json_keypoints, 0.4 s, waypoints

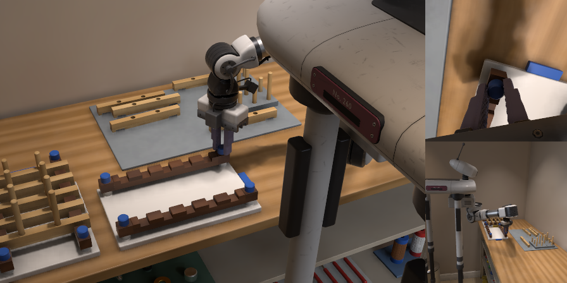R 557 104 66, 0 0 -100, -87 -49 0, 21. Base. Camera -467 563 855, 76 -32 -57, -39 -92 0
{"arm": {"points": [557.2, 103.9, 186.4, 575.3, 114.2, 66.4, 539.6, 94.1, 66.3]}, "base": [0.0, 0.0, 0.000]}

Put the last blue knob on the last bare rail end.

{"arm": {"points": [557.2, 103.9, 185.3, 581.8, 117.9, 65.4, 533.1, 90.4, 65.3]}, "base": [-0.1, 0.0, 0.000]}
